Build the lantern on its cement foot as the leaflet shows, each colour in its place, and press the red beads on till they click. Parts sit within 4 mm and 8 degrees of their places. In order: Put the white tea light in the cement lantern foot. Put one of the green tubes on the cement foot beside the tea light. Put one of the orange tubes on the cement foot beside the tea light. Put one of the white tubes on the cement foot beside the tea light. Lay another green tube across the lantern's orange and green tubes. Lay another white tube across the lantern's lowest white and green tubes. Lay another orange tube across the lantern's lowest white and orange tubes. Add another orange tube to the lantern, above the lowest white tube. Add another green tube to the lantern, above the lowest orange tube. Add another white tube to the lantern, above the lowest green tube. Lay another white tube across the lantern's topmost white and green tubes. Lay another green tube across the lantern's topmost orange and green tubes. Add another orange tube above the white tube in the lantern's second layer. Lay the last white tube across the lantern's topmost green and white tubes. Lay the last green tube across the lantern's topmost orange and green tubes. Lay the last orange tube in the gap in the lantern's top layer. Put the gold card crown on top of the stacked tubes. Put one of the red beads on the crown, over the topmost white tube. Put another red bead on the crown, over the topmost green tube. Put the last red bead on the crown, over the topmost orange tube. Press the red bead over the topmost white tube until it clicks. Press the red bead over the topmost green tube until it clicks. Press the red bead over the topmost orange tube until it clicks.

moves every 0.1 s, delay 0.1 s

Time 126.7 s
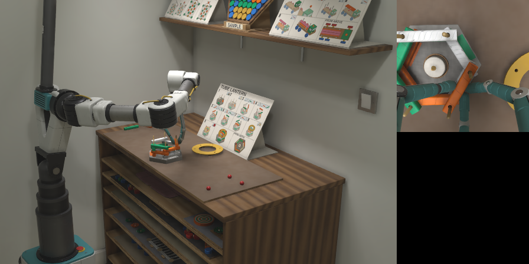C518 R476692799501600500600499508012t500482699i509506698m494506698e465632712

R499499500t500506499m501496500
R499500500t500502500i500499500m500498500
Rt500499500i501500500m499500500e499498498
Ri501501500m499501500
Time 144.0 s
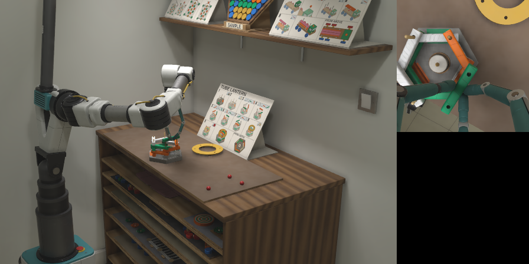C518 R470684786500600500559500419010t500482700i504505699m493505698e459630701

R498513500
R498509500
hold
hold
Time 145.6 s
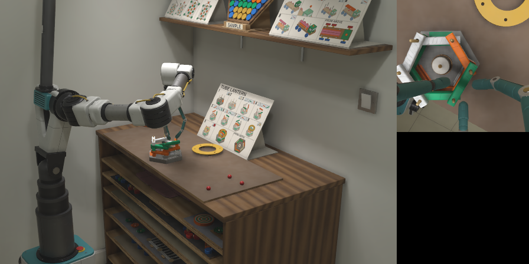C518 R469680789500600500556500417038t500472700i520512700m480512699e460628702

R477489563500517500500e520481556
R475496567500518500500
R475498568500518500500
R475501568500518499500
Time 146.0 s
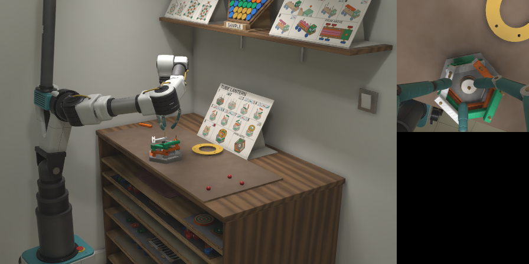C518 R462676810500600500540500408037t500475699i521513699m479513699e466621721

R475504568501519499500
R474507567501519499500e503491565
R475510567501519500500e499492564
R475512566501518500500
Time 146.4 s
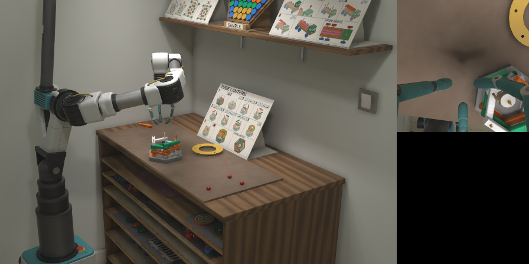C518 R454678833500600499519499402037t500475699i521513699m479513699e469617744

R475514566501518500500
R475514566501518500500
R476514567501518499500
R475514567501519499500
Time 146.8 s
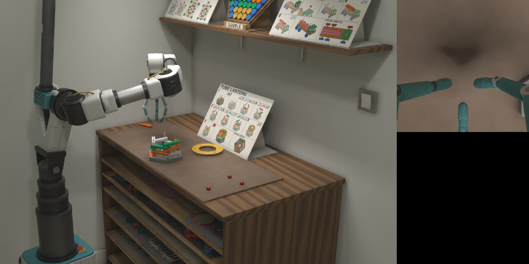C518 R446683855500600499497499400037t500475699i521513699m479513699e467616767

R475514566501519499500
R475513566501518499500
R475514566501518500500e470505560
R475514566501518499500e465507561
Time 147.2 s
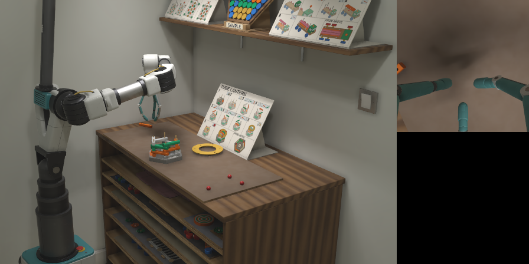C518 R438688878500600499476499403037t500475699i521513699m479513699e459617790

R476514567501519499500
R476513567502518499500
R476515564502518499500
R480522552502514499500
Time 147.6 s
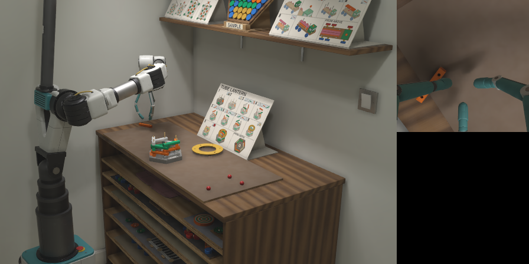C518 R430693901500600499455499411037t500475699i521513699m479513699e446620811

R486527537501510499500
R492521520501506499500
R496511508
hold
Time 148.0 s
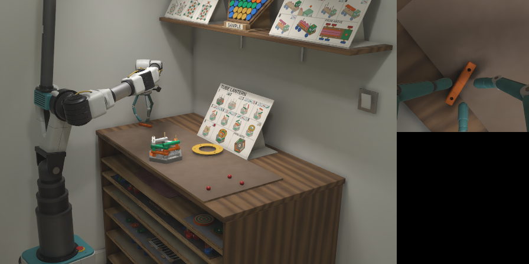C518 R425701913500600499445499416037t500475699i521513699m479513699e433627824

hold
hold
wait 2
R499499499
hold
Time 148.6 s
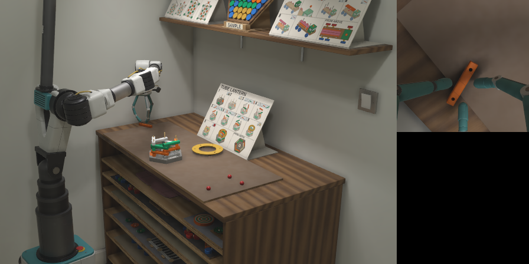C518 R425701913501600500445500417037t500475699i521513699m479513699e433627824

hold
R499506499t500505500i496497500m504498500
R499512498
R499516498t500505500i496498500m504497500
R499515498t500505500i496498500m504497500
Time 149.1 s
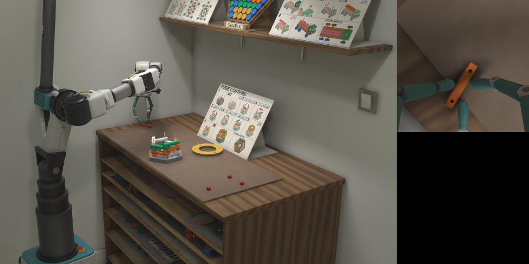C518 R425704913501600500445500417029t500479699i518510699m482511699e434628824

R499511499t500505500i496498500
R498507499t500505500i496498500m504498500
Rt500499500i496497500m499500500
Rt500499500m499500500
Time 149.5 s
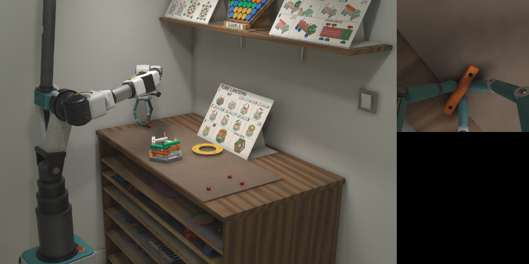C518 R426708913501600500445500417020t500484700i514509699m486509699e435630823

Ri500499500
R499500500t500507498i497497498m506496498
Rt500508498i496497498m507496498
R499497500
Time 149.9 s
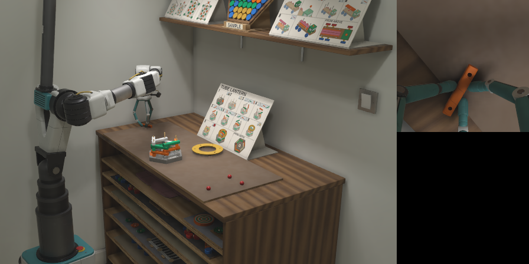C518 R426708912501600500445500417018t500483699i511508699m487508699e435630823

R499484499t500505499i497496499m502496500
R500469495500499500500i498495499m500496500
R507463478
R514467459500498500500
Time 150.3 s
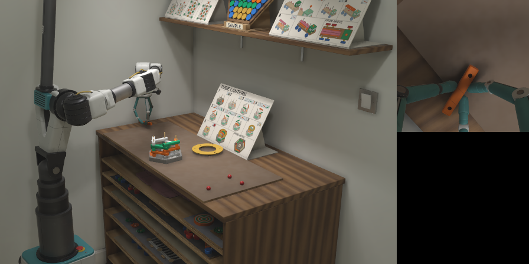C518 R426702912501600500445500416016t500484700i510508699m489508699e435628823

R521474443500498500500
R523478437500497501500t500506498i499495499m500496499
R524481435499497501500
R524482434499497501500
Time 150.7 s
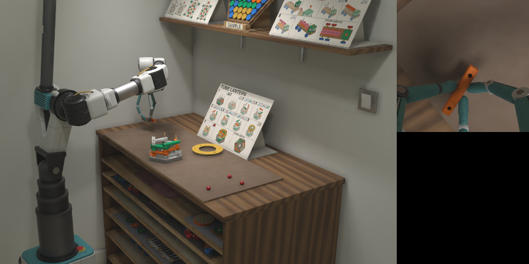C518 R433694894501600501447501415016t500484700i510507699m489507699e449621808

R524482435499497500500
R523482435499497500500e528490438
R523482435499497500500e523489439
R523482435499497501500i500495499
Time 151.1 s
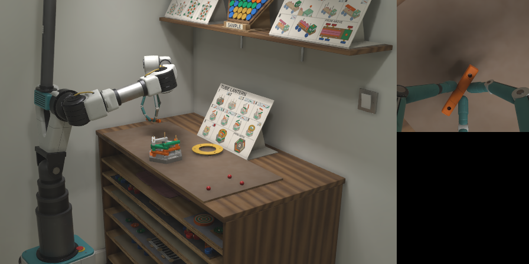C518 R442688871501600501450501413016t500483700i510507699m489507699e461617787

R523482435499497501500
R523482435499497501500
R523482435499497500500
R523483435498497500500
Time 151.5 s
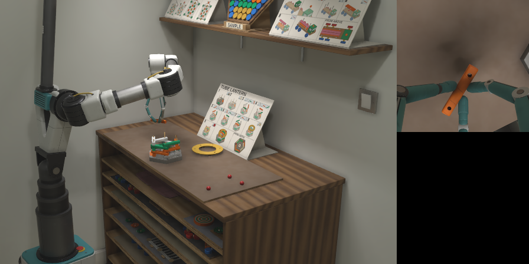C518 R450682849500600501453501412016t500483700i511507699m489507699e467615764

R523484436498497500500
R523486435499497500500i497497499m503498499e498504434
R523490435499497500500
R523494436499497500500
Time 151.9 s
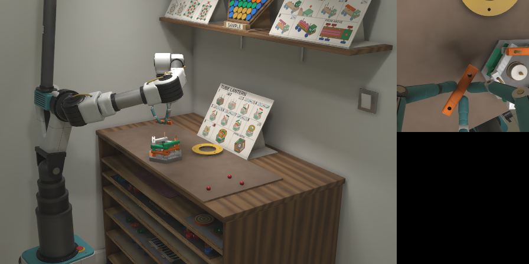C518 R459677827500600501457501410016t500484699i510508699m489508699e469616742

R519505447
R514513461499498500500
R507514478i497496499m502496499
hold
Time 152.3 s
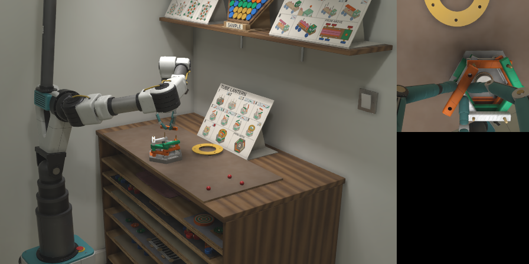C518 R465679810500600500459500409015t500484699i510508699m489508699e467620723

hold
R498499500
hold
hold
hold
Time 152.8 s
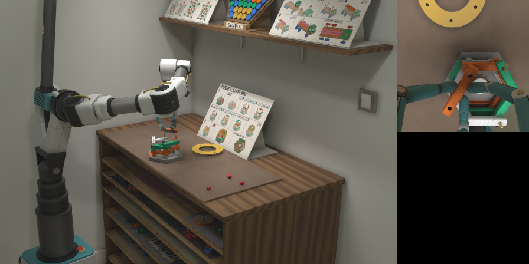C518 R466681808500600500460500409015t500484699i510508699m489508699e466621721

hold
hold
R499498501
hold
hold
R498499501
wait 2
R499500500
R500502500
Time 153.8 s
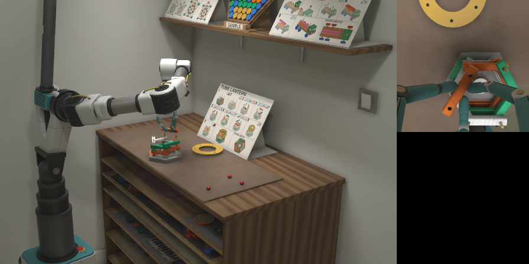C518 R466681809500600500459500409015t500484699i510508699m489508699e466621721

R500506500
R500509500
R499511500
R498512500
